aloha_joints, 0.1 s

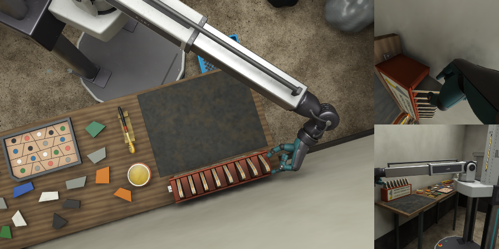R joints 5 84 326 -59 -91 18, 788 -248 979, -69 -53 -49, 67 -72 -18, 16, tips 17 27 121, 14 84 123, 7 32 70, -8 28 65, -17 31 56. Torso joints 698. Base. Camera 532 -352 2144, -4 8 -100, 90 44 0
[0.088, 1.463, 0.326, -1.036, -1.588, 0.313, 0.17, 0.017, 0.027, 0.121, 0.014, 0.084, 0.123, 0.007, 0.032, 0.070, -0.008, 0.028, 0.065, -0.017, 0.031, 0.056, 0.698, 0.000, 0.000, 0.000]

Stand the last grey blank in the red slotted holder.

[0.044, 1.473, 0.302, -1.039, -1.629, 0.330, 0.38, 0.016, 0.010, 0.121, 0.015, 0.095, 0.121, 0.007, 0.033, 0.081, -0.009, 0.027, 0.070, -0.017, 0.031, 0.064, 0.698, 0.000, 0.000, 0.000]
